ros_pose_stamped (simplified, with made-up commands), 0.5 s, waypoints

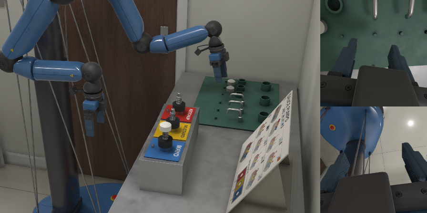R 162 -215 92, 0 0 -100, 0 -100 0, 94. L 581 266 136, 24 -6 -97, -23 -97 0, 56. Base. Camera 736 -1519 925, -21 86 -47, 97 24 1
right_pose: {position: {x: 0.1622, y: -0.2147, z: 0.0917}, orientation: {x: 1.000, y: -0.002, z: 0.001, w: 0.001}}
right_gripper: {position: 0.0940}
left_pose: {position: {x: 0.5808, y: 0.2665, z: 0.1359}, orientation: {x: 0.986, y: -0.113, z: 0.121, w: 0.016}}
left_gripper: {position: 0.0563}
base: {forward: 0.0000, left: 0.0000, turn_left: 0.000}

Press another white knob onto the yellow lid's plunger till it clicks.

right_pose: {position: {x: 0.1620, y: -0.2149, z: 0.0919}, orientation: {x: 1.000, y: -0.003, z: 0.000, w: 0.001}}
left_pose: {position: {x: 0.6061, y: 0.4007, z: 0.0755}, orientation: {x: 0.994, y: -0.006, z: 0.105, w: 0.000}}
base: {forward: -0.0001, left: -0.0001, turn_left: 0.000}
